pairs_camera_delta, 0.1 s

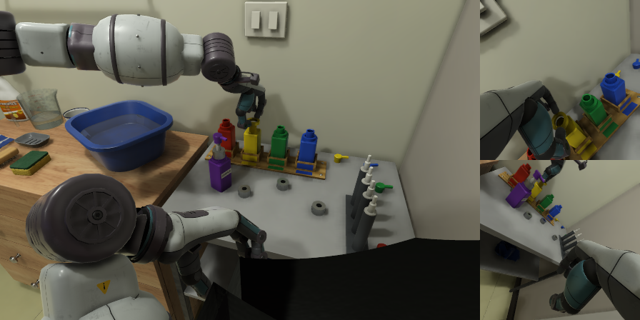R -12 186 428, 37 85 38, 68 -52 52, 50, tips 22 23 154, 30 93 155, 6 93 154. L 36 -115 828, 5 81 59, -52 52 -68, 20, tips 24 -30 133, 26 -85 135, 8 -55 81. Base. Camera 1306, -2 -82 -57

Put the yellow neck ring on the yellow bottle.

R: grip=+1 thumb thumb_x=+0 thumb_y=+0 thumb_z=+0 index index_x=+0 index_y=-1 index_z=+0 middle middle_x=+0 middle_y=+0 middle_z=+0 | L: position x=+1 y=+11 z=+8 rotation rx=+0.1 ry=+0.2 rz=-0.2 grip=-4 thumb thumb_x=+0 thumb_y=-1 thumb_z=-1 index index_x=+1 index_y=+4 index_z=-1 middle middle_x=+0 middle_y=+0 middle_z=+0 | base forward=+0 left=+0 turn_left=+0.0
